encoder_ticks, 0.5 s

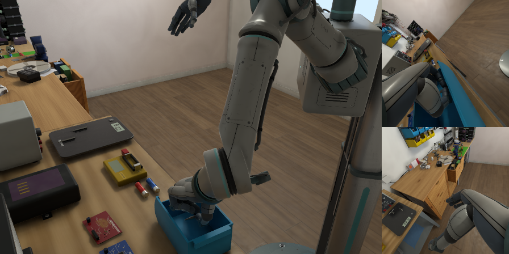R joints 145 52 61 115 78 73 -83, 534 -82 1162, 19 66 -73, 76 -57 -32, 93, tips 15 -10 122, 21 103 119, 4 105 123, -13 105 119, -28 101 98. L joints 140 28 -56 94 -145 85 7, 364 535 904, 5 4 -100, -65 76 0, 0, tips 18 -39 104, 20 -54 103, 7 -32 73, -8 -28 67, -17 -31 59. Torso joints 787. Camera 268 1044 1407, 18 -86 -48, -98 -20 0
3696,2636,2739,3354,2940,2878,1105,93,15,-10,122,21,103,119,4,105,123,-13,105,119,-28,101,98,3641,2369,1405,3120,402,3014,2133,0,18,-39,104,20,-54,103,7,-32,73,-8,-28,67,-17,-31,59,787

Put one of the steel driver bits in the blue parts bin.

3695,2636,2740,3354,2940,2878,1105,93,15,-10,122,21,103,119,4,105,123,-13,105,119,-28,101,98,3610,2396,1430,3113,429,2985,2119,0,18,-43,101,20,-51,101,6,-32,74,-8,-28,66,-17,-31,60,787
